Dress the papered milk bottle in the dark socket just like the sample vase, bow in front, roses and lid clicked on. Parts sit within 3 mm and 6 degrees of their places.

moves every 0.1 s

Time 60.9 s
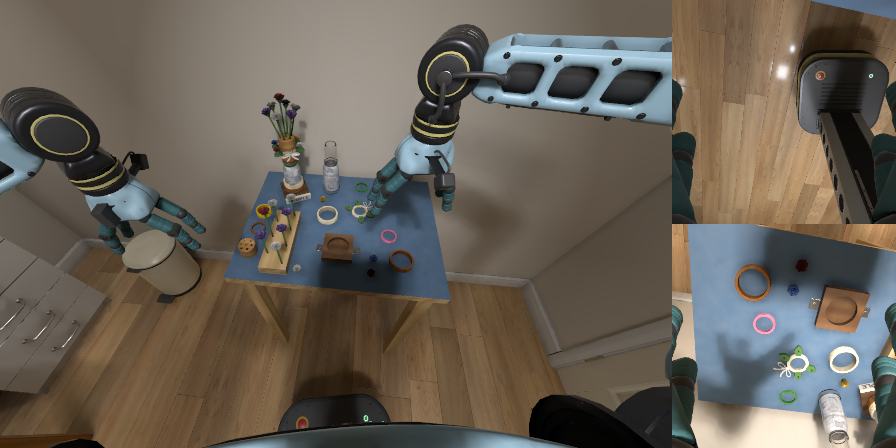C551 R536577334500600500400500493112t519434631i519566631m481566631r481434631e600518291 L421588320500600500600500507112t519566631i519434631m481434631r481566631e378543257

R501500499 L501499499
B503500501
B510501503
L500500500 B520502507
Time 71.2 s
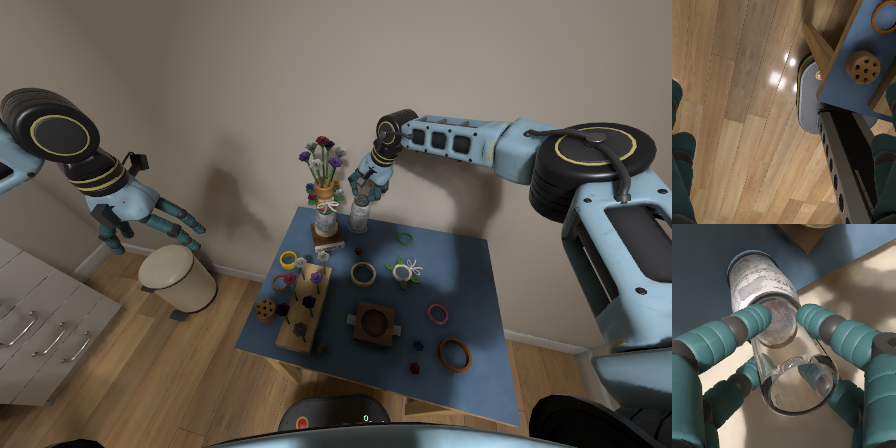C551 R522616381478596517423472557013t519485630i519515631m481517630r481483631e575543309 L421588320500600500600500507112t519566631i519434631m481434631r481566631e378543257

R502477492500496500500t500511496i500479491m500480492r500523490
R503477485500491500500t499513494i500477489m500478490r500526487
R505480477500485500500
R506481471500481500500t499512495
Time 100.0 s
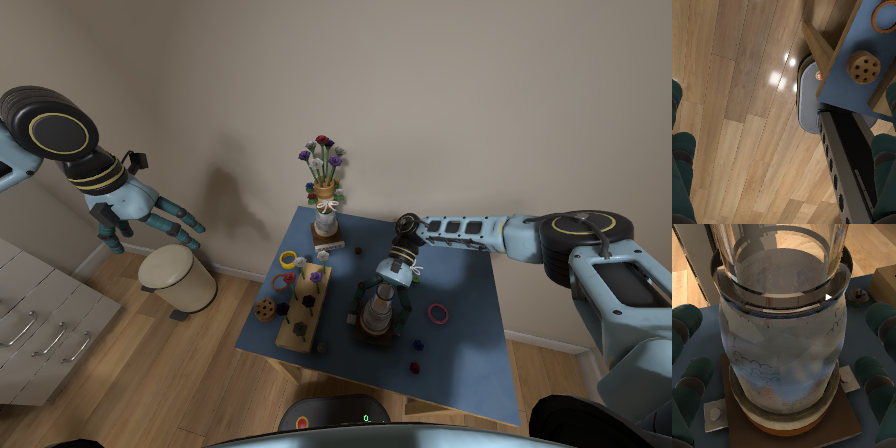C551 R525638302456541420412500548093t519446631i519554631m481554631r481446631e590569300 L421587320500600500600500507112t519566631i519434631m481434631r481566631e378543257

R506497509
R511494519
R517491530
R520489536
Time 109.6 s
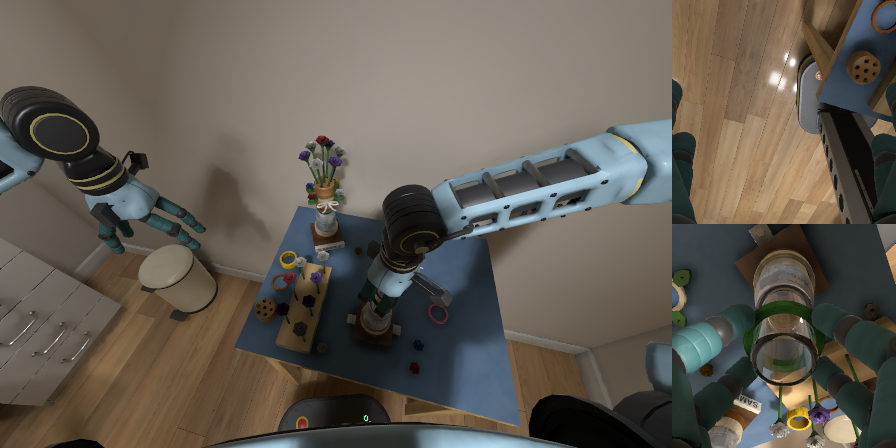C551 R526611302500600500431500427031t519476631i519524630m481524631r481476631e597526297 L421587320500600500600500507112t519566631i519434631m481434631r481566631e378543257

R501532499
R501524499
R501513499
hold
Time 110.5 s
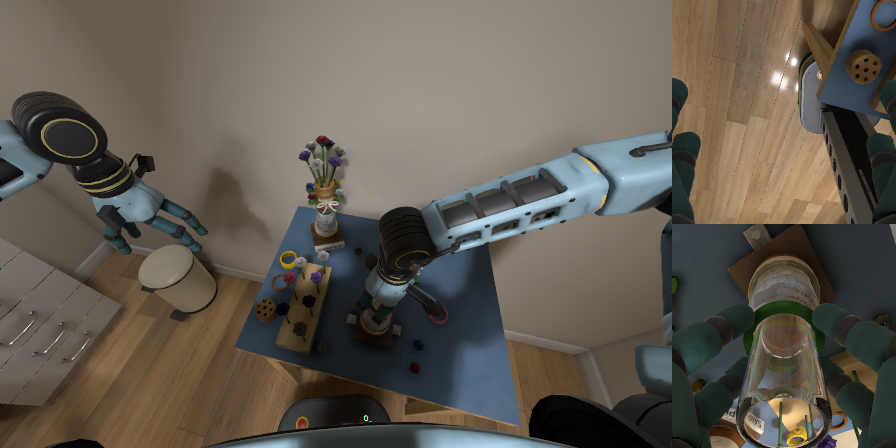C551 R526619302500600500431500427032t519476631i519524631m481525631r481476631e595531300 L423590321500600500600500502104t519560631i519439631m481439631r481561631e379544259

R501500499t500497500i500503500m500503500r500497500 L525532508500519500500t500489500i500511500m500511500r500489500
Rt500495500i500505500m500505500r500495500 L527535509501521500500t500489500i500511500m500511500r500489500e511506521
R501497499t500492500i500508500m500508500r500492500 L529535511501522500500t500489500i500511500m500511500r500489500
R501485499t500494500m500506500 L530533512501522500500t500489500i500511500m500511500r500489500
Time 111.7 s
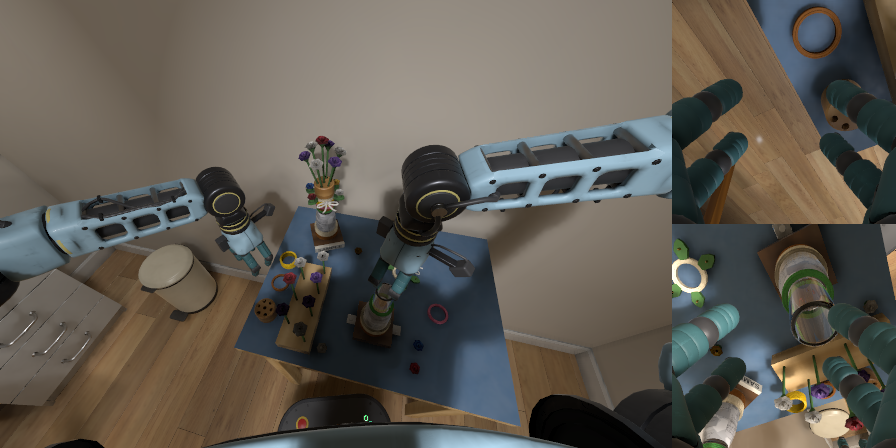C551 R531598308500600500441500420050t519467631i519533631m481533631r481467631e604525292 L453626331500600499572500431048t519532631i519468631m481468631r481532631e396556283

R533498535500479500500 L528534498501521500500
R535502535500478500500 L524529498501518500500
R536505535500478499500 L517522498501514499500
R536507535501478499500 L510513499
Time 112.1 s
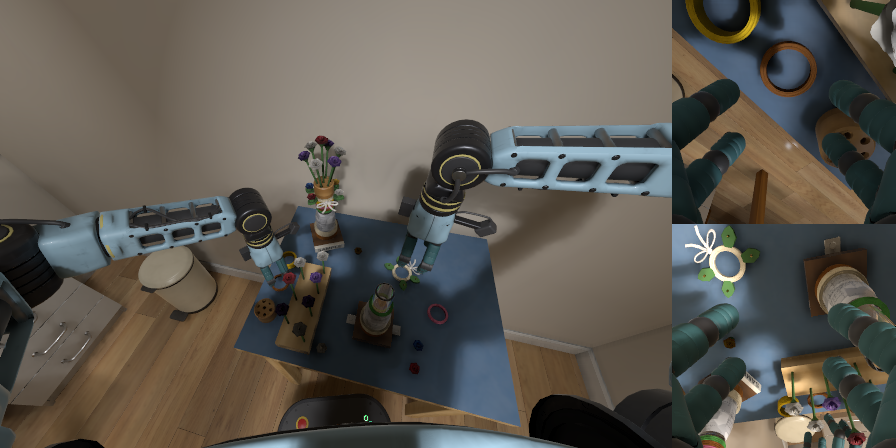C551 R543598321499600499464499407050t519467631i519533631m481533631r481467631e610529286 L461637331499600500555500416050t519533631i519467631m481467631r481533631e402560288

R535507535501478499500
R535507534501478500500 L501501499500501500500
R534507532501479500500
R531507527501482500500
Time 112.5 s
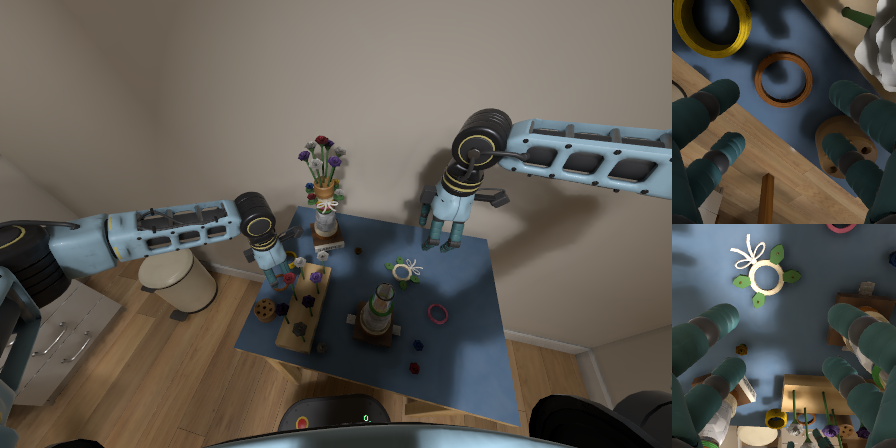C551 R555600333499600499490499401050t519467631i519533631m481533631r481467631e613533284 L463639331500600500552500415050t519533631i519467631m481467631r481533631e403561288

R524506520501486499500
R515503511501492499500
hold
hold
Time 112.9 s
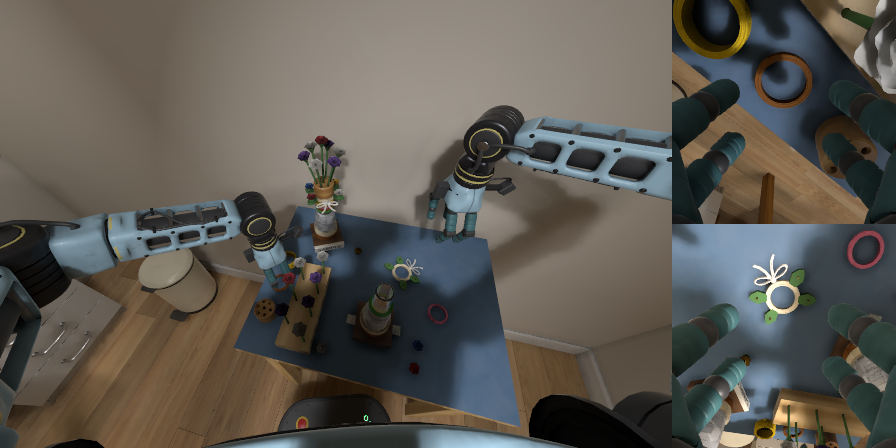C551 R562602338499600499503499400050t519467631i519533631m481533631r481467631e614534283 L463639331500600500552500415050t519533631i519467631m481467631r481533631e403561288

hold
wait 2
R499500499
R498499499e497497503 L499499498
Re497497503
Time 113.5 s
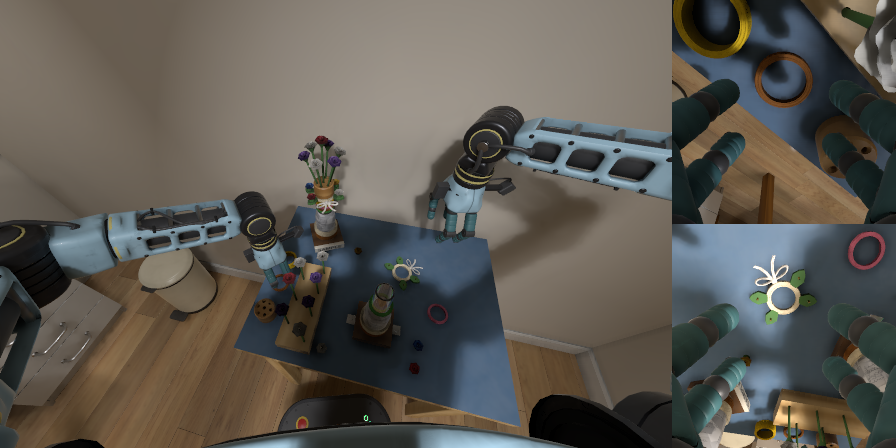C551 R562602339500600500503500400050t519467631i519533631m481533631r481467631e614534284 L463639331500600500552500415050t519533631i519467631m481467631r481533631e403561288

hold
hold
hold
L499512499
L499524499
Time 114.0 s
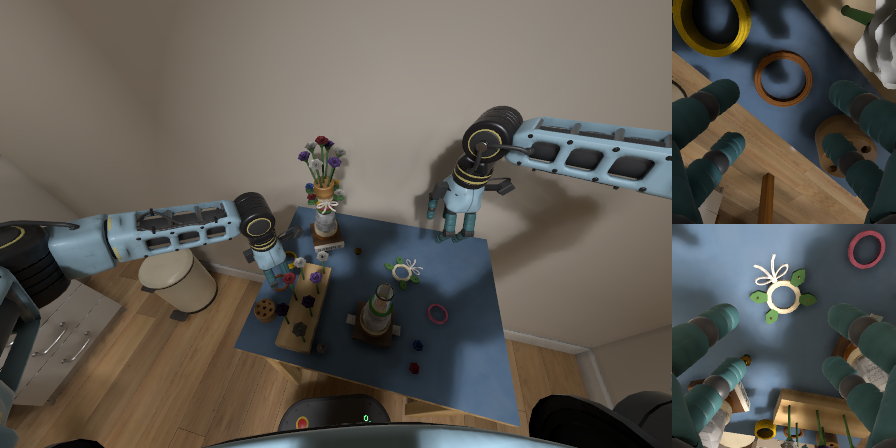C551 R561602339500600500503500400050t519467631i519533631m481533631r481467631e613534284 L462640331500600500552500415050t519533631i519467631m481467631r481533631e403561288

L499533499
L500533499
L500527499
L500520499
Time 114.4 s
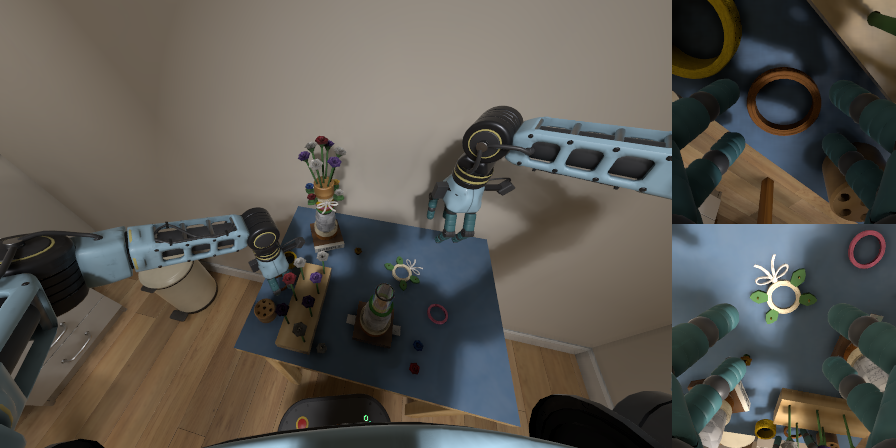C551 R561602339500600500502500400050t519467631i519533631m481533631r481467631e614534284 L462651331500600499552500415050t519533631i519467631m481467631r481533631e406567288

L499511499
hold
hold
hold
Lt500495500i500505500m500505500r500495500
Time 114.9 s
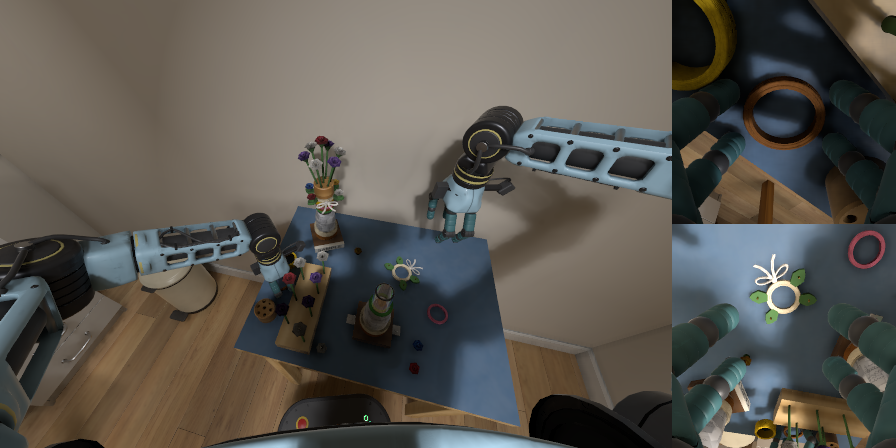C551 R561602339500600500502500400050t519467631i519533631m481533631r481467631e613534284 L462654331500600500552500415050t519533631i519467631m481467631r481533631e406568288

hold
Lt500495500i500505500m500505500r500495500
Lt500495500i500505500m500505500r500495500
Lt500495500i500505500m500505500r500495500
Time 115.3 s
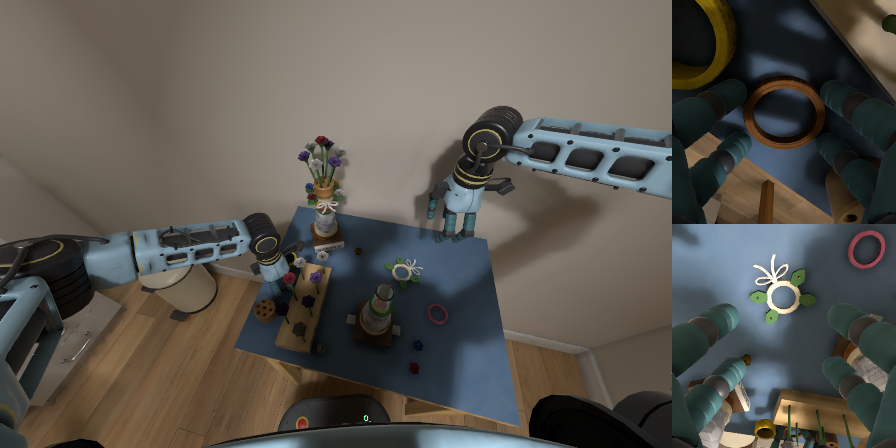C551 R561602339500600500502500400050t519467631i519533631m481533631r481467631e613534284 L462654331500600500552500415040t519527631i519471631m481472631r481529631e406568288

Lt500495500i500505500m500505500r500495500
Lt500499500i500505500m500505500r500495500
Li500501500m500500499r500495500
Lt500498499i500502499m500502499r500498499
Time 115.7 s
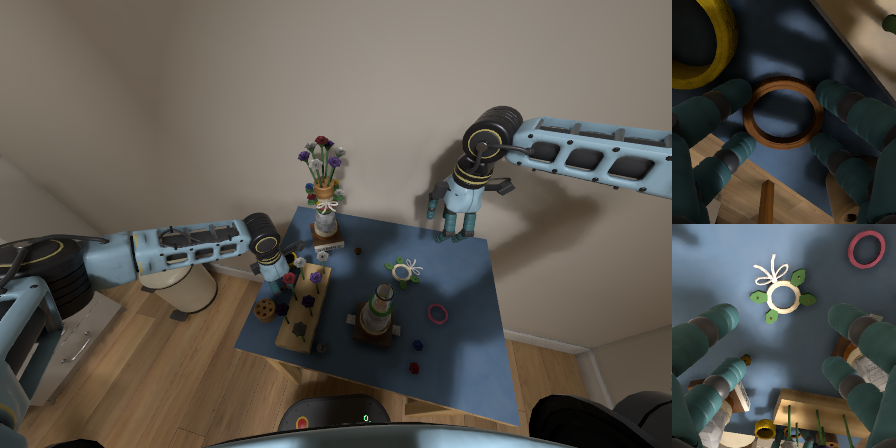C551 R561602339500600500502500400050t519467631i519533631m481533631r481467631e613534284 L462654331500600500552500415036t519526631i519474632m481474631r481525631e406568288

Lt500494499i500508498m500509498r500492498
Lt500490497i500515496m500516496r500486496
Lt500488497i500519495m500519495r500483495
Li500517495m500517495
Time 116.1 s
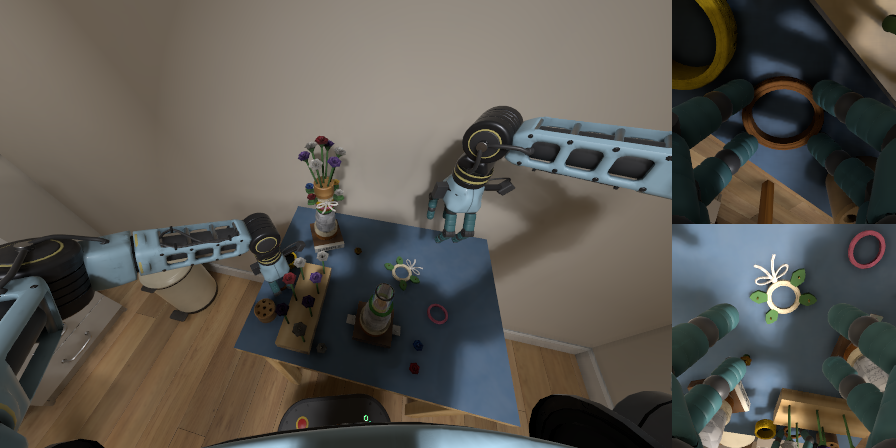C551 R561602339500600500502500400050t519467631i519533631m481533631r481467631e613534284 L462654331500600500552500415032t519524631i519476631m481476631r481523631e406568288

hold
hold
L498487500
L496473502500501500500e493484501
L489458508500504499500
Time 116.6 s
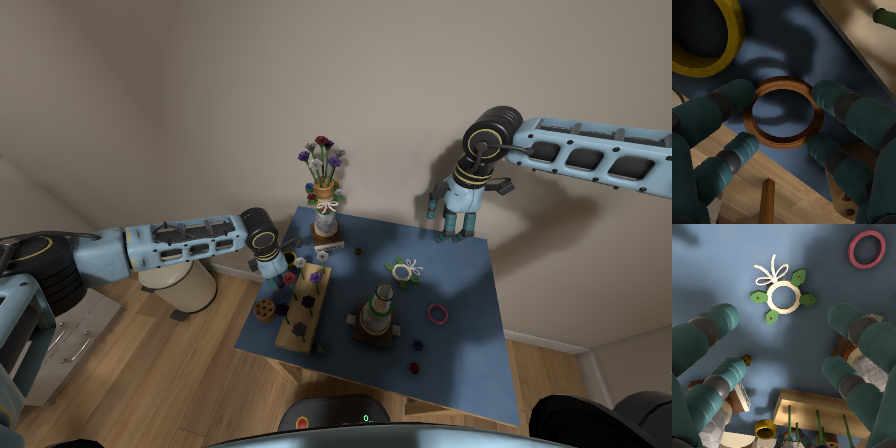C551 R561602339500600500502500400050t519467631i519533631m481533631r481467631e614534284 L462648331500600500552500414032t519523631i519476631m481476631r481523631e405566288

L484450511500508500500
L488447509500510500500
L497446502500510500500
L511445492500510500500
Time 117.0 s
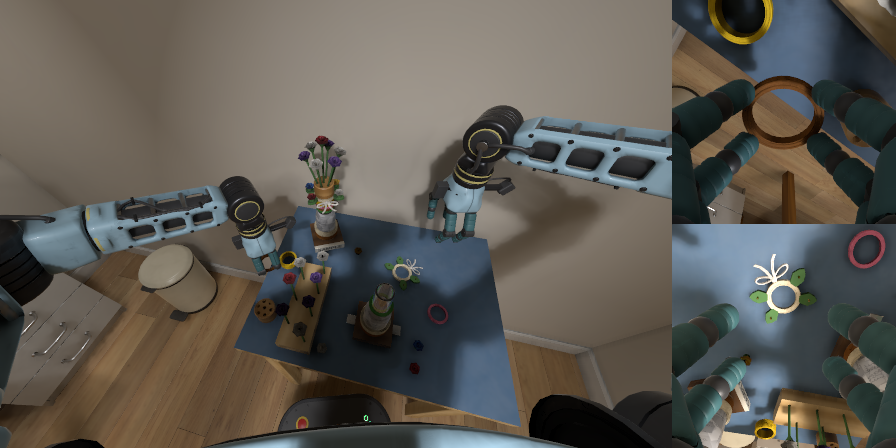C551 R561602339500600500502500400050t519467631i519533631m481533631r481467631e614534284 L459630334501600501542500409032t519523631i519476631m481476631r481523631e400558287

L521443484499510500500e502476505
L527442479499511501500
L530442477499511501500
L530442476500511500500
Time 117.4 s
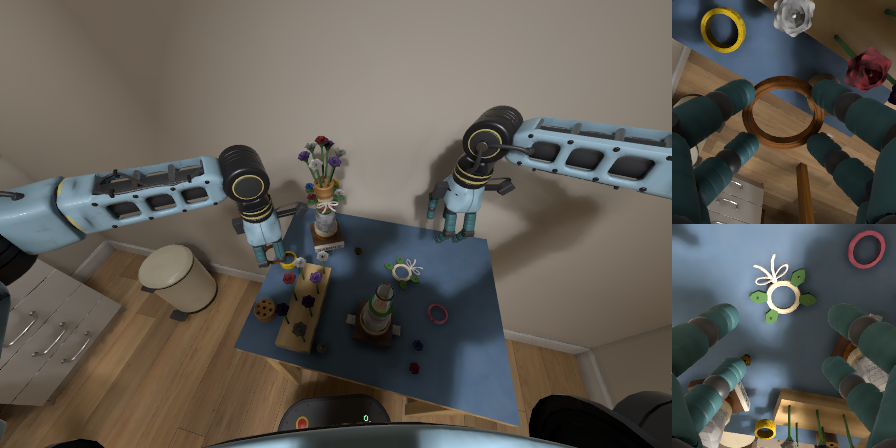C551 R561602339500600500502500400050t519467631i519533631m481533631r481467631e613534284 L468609327500600500529501404032t519523631i519476631m481476631r481523631e401549289

L530442477500511500500
L530442477499511500500e516474510
L530443477499511500500
L531445477499512500500
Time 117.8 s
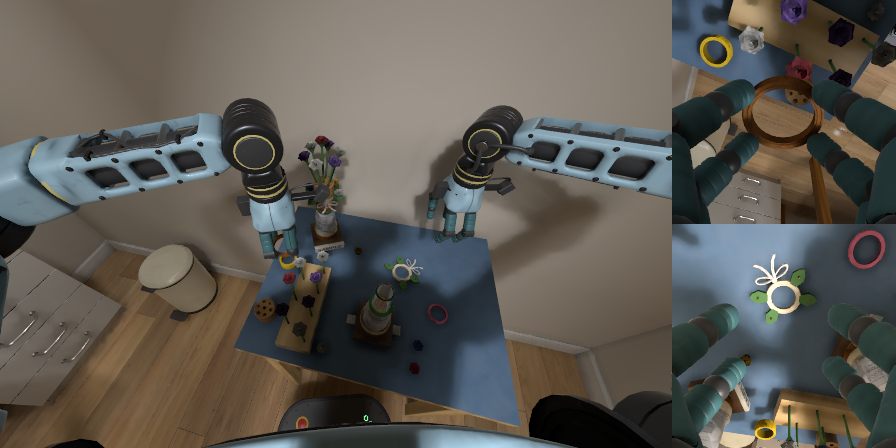C551 R561602339500600500502500400050t519467631i519533631m481533631r481467631e613534284 L478589319500600501516501401032t519523631i519476631m481476631r481523631e406540292

L532449477499512500500
L535463478499511500500
L539480479499511500500
L544503481500511500500
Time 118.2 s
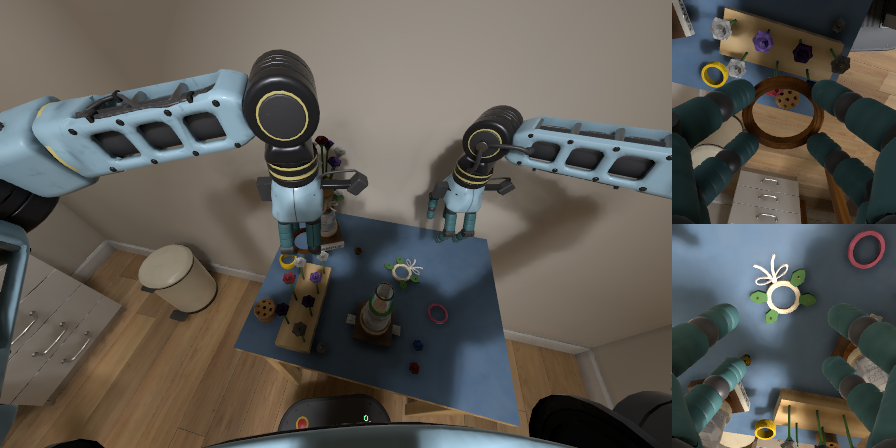C551 R561602339500600500502500400050t519467631i519533631m481533631r481467631e613534284 L491577312500600500502500400032t519523631i519476631m481476631r481523631e416534296

L548521482500511500500
L551534483500511499500e544510514
L552539484500511499500
L552540484500511499500
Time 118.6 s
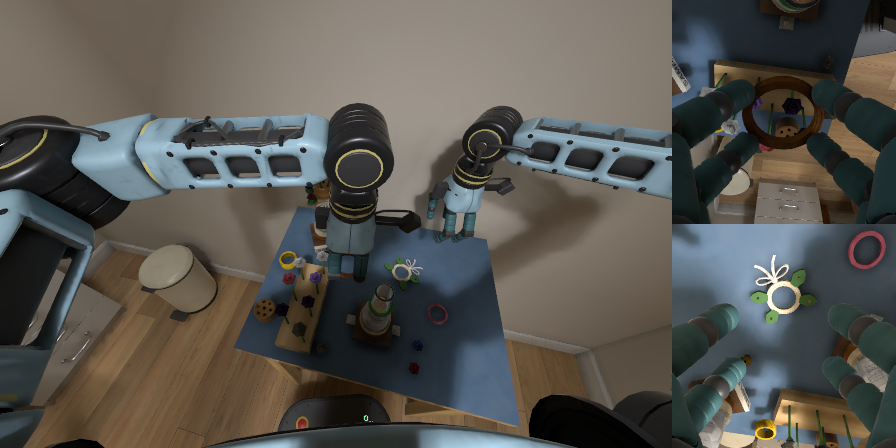C551 R561602339500600500502500400050t519467631i519533631m481533631r481467631e613534284 L509589307499600500488500401032t519523631i519476631m481476631r481523631e431536301

L551539484500511499500
L544534486500509498500
L534527489501507498500
L519516493
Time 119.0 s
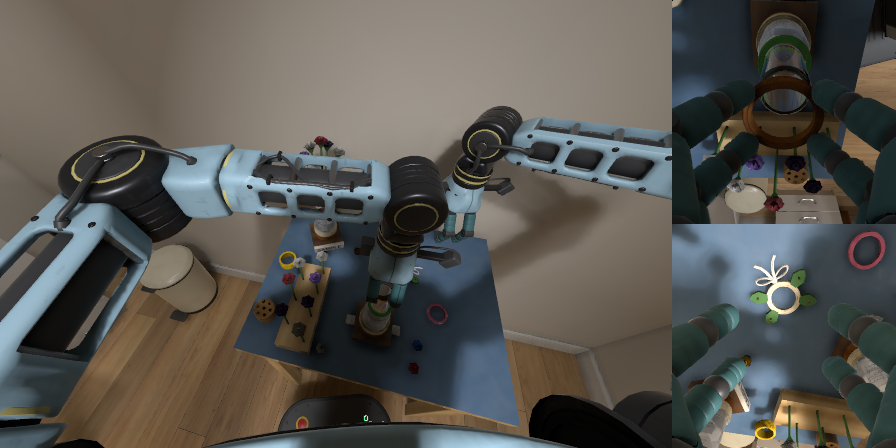C551 R561602339500600500502500400050t519467631i519533631m481533631r481467631e613534284 L524600302499600500478499402032t519523631i519476631m481476631r481523631e446542302

L507507496501502499500
hold
L499500499
hold
hold
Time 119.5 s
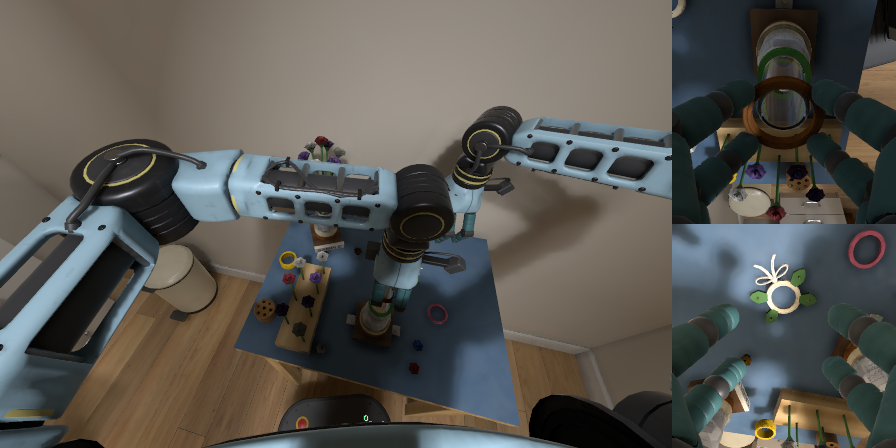C551 R561602339500600500503500400050t519467631i519533631m481533631r481467631e613534284 L525601302500600500477500403032t519523631i519476631m481476631r481523631e449543302

L499503499
L498508499
L498515499
L498520499
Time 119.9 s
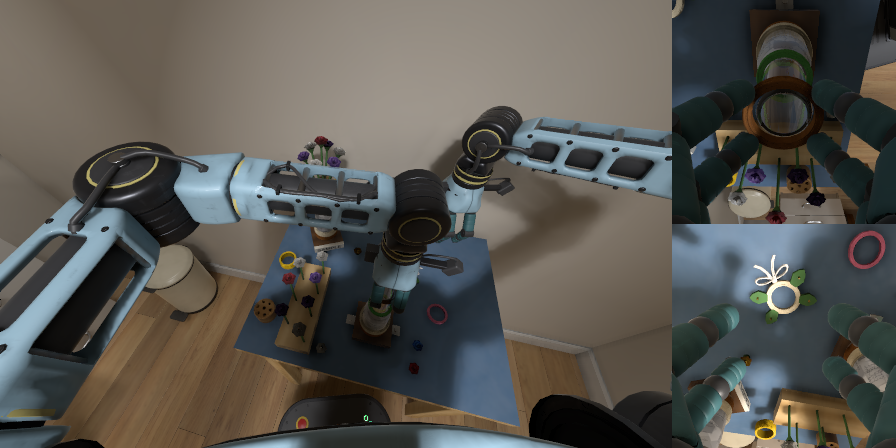C551 R561602339500600500502500400050t519467631i519533631m481533631r481467631e613534284 L525604302500600500477500403032t519523631i519476631m481476631r481523631e449545302

L499527499
L499531499e501511500
L499528498
L499521499
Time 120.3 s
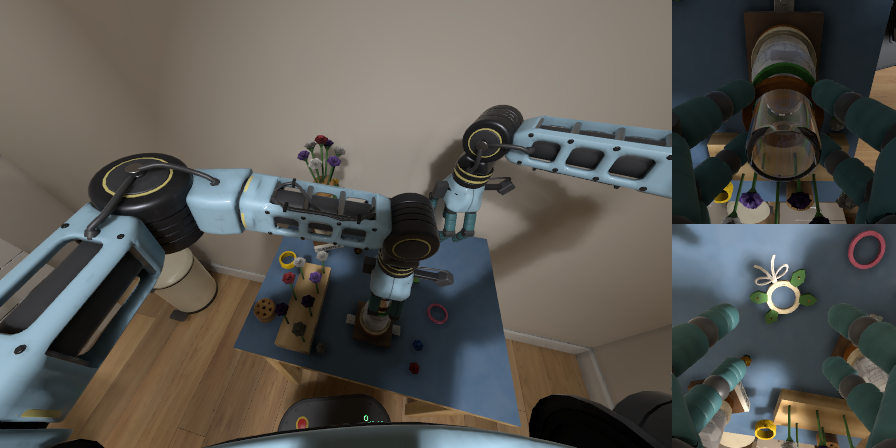C551 R561601339500600500502500400050t519467631i519533631m481533631r481467631e613534284 L525613302500600500477500403032t519523631i519476631m481476631r481523631e449548302

L499511499
hold
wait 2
Lt500493498i501513496m501513496r501488496
Lt500497499i500504499m500504499r500496499
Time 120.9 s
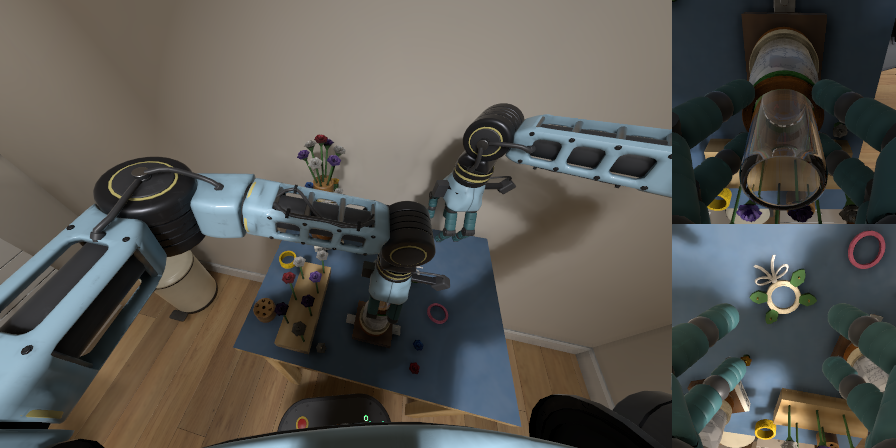C551 R561601339500600500502500400050t519467631i519533631m481533631r481467631e613534284 L525616302500600500477500403033t519524631i519475631m481475631r481524631e449549302

Lt500501500i500499500m500499500r500501500
Lt500503500i500497500m500497500r500503500
Lt500505500i500495500m500495500r500505500
L499500499t500509500i500492500m500492500r500509500
Lt500506500i500494500m500494500
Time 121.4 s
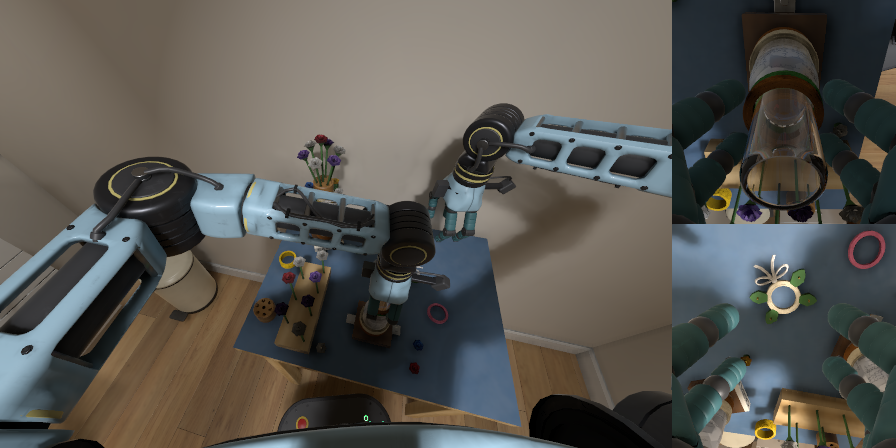C551 R561601339500600500502500400050t519467631i519533631m481533631r481467631e613534284 L525616302500600500477500403046t519531631i519469631m481469631r481530631e449549302

Lr500505500
Li500499500
hold
R499501497500499500500
R501511489500496500500e503500497
R503523480500492500500e508506492 L499497499
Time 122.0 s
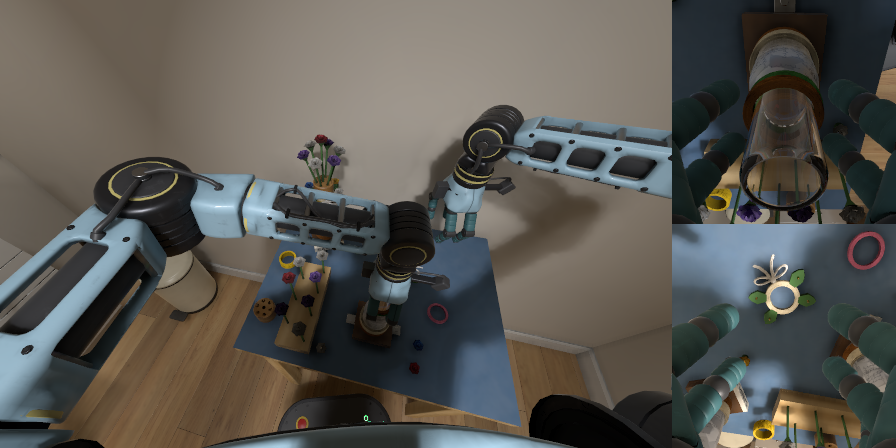C551 R561603338500600500504500400050t519467631i519533631m481533631r481467631e614534283 L525616302500600500477500403050t519533631i519467631m481467631r481533631e449549302

R506536469500488500500e513512486 L499485498
R507543463500485500500 L499471498
R508547459500483500500 L499459499
R508548458500483500500e514524480 L497458500
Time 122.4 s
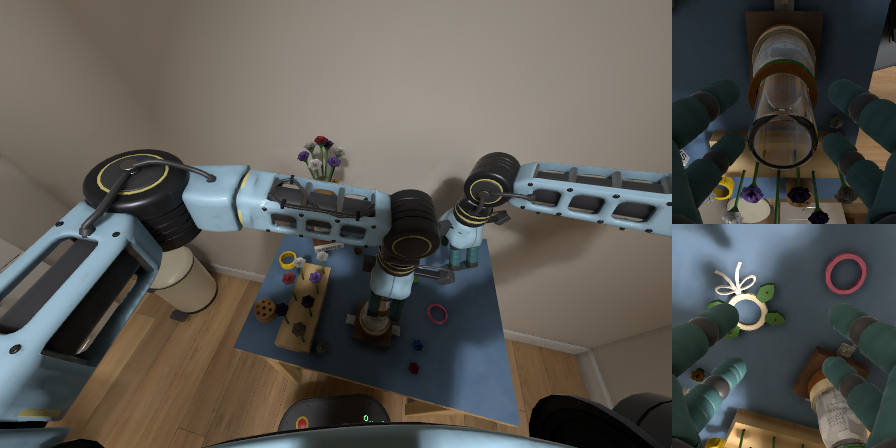C551 R564618326500600500521500402050t519467631i519533631m481533631r481467631e618540278 L525609302500600500477500403050t519533631i519467631m481467631r481533631e448546302

R508549458500483500500e514526479 L490467502500498500500
R508547459500484500500e511525479 L480480504499496499500e492494501
R506539465500486500500e508520482 L465491509499492498500e462496500
R504530473500489500500e506513487 L451498512499489497500
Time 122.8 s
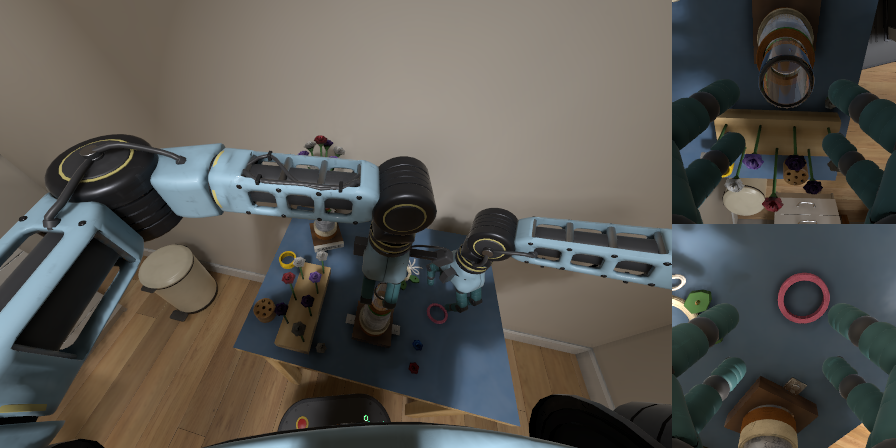C551 R567634313500600500540500408050t519467631i519533631m481533631r481467631e622548271 L519600304501600500481500402050t519533631i519467631m481467631r481533631e441542303

R502517484e502509493 L440501514500486496500
R500507492500497500500 L437502515500486496500
L436502516500486497500
L437502516499486497500
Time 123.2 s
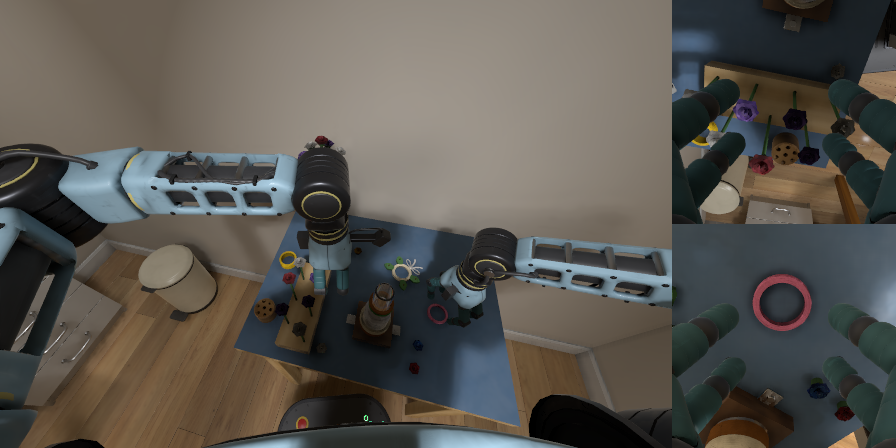C551 R568639308500600500545500411050t519467631i519533631m481533631r481467631e624550268 L498600310507600501498501400050t519533631i519467631m481467631r481533631e419543299

L437501516500485497500
L437501515500485497500
L436502515500485497500
L436502515500486497500e454502460
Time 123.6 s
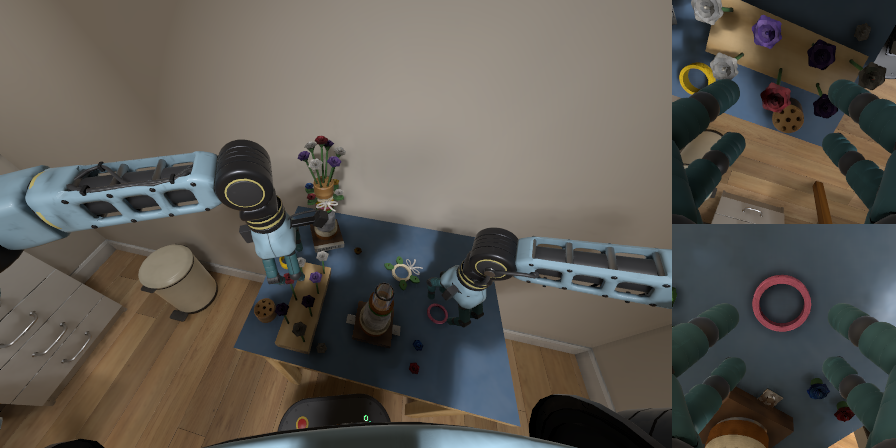C551 R568639309499600500545500411050t519467631i519533631m481533631r481467631e624550268 L477601315511599502516500401050t519533631i519467631m481467631r481533631e399545287

L436502516501486497500e461501460
L437501516501486497500e465502459
L437501516501485497500e470503459
L438501516502485497500e475503461
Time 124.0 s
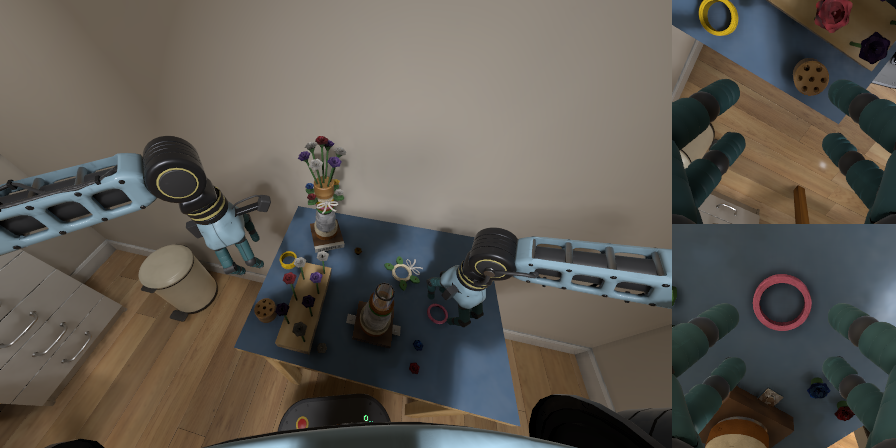C551 R568639309500600500545500411050t519467631i519533631m481533631r481467631e624550268 L454602322515599505533500406050t519533631i519467631m481467631r481533631e385546272

L438502516502486497500e480502464
L440502515502486498500
L448501512501488498500
L460500509501491499500
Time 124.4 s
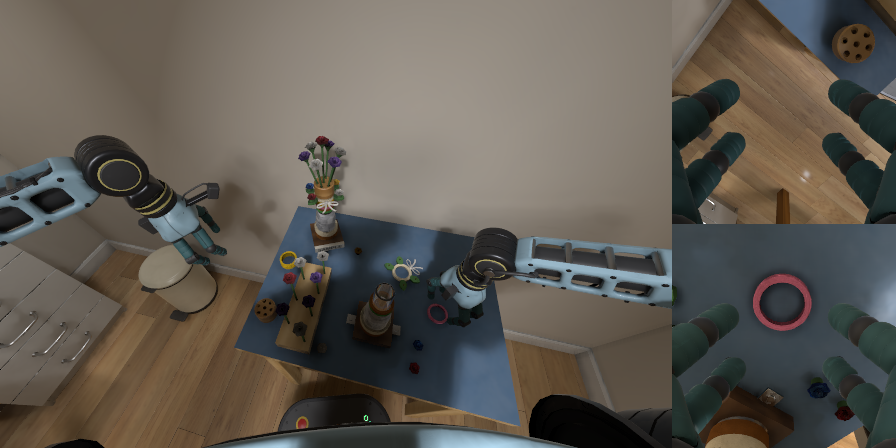C551 R568639309500600500545500411050t519467631i519533631m481533631r481467631e624550269 L433602328518598510548500413050t519533631i519467631m481467631r481533631e379547260

L477500505501495499500
hold
hold
hold
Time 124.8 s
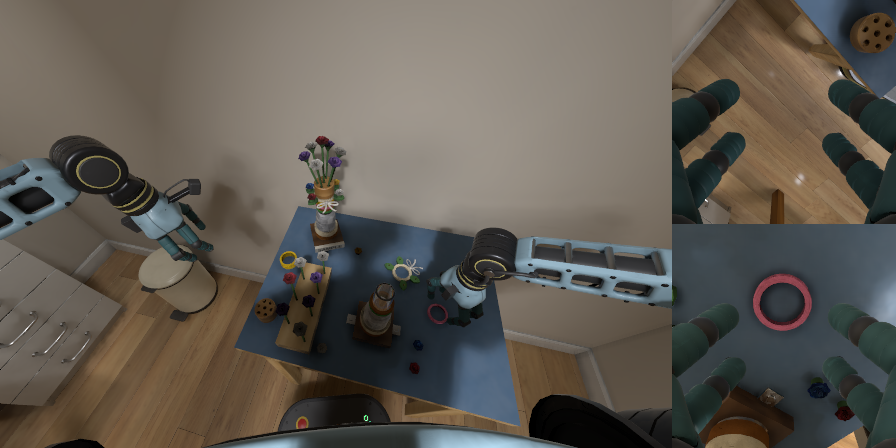C551 R568639309500600500545500411050t519467631i519533631m481533631r481467631e624550269 L427602329519598511552500415050t519533631i519467631m481467631r481533631e378547257

hold
R500500499
hold
R501501499 L501499499
hold
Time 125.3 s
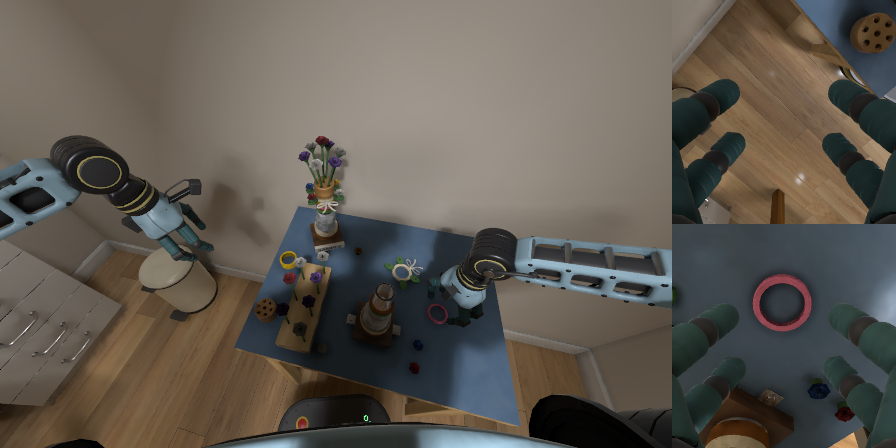C551 R568639309500600500545500411050t519467631i519533631m481533631r481467631e624550269 L428602329518598511552500415050t519533631i519467631m481467631r481533631e378547257

hold
hold
R499511500
R499523501
R498532500
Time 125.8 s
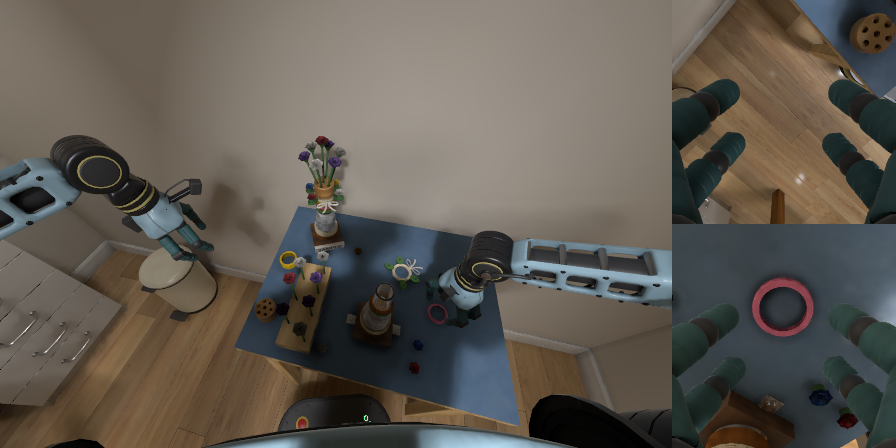C551 R568643309500600500545500411050t519467631i519533631m481533631r481467631e623551271 L428602329518598511552500415050t519533631i519467631m481467631r481533631e378547257

R499533500
R499527500501500500500
R500519499
R500510499
